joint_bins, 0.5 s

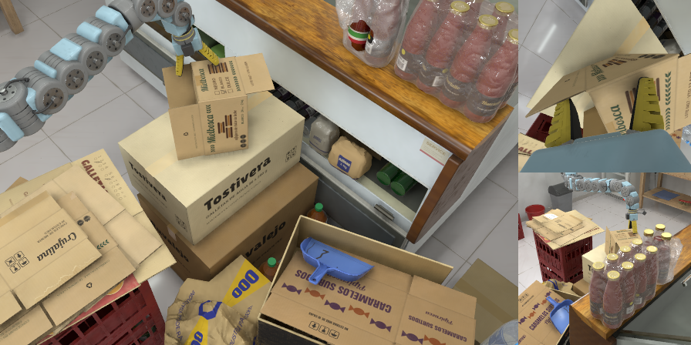R joints -64 33 -17 1 -4 -31 -48, 166 759 927, 13 19 -97, 56 80 23, 92. Torso joints 132. Camera 1146 54 1957, -43 43 -80, 70 72 1

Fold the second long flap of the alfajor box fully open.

122 125 132 133 120 124 129 255 129
